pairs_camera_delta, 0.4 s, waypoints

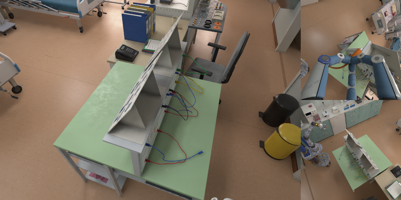R 122 311 514, -65 26 71, 0 -94 35, 0, tips 0 -7 133, 6 3 130, -6 7 134. Base. Camera 1185, 0 -66 -75

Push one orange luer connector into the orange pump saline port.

position x=+1 y=-1 z=+1 rotation rx=-0.1 ry=+0.0 rz=+0.0 thumb thumb_x=+0 thumb_y=+11 thumb_z=-8 index index_x=-9 index_y=-5 index_z=-7 middle middle_x=+14 middle_y=-12 middle_z=-13 | base forward=+0 left=-37 turn_left=+0.0
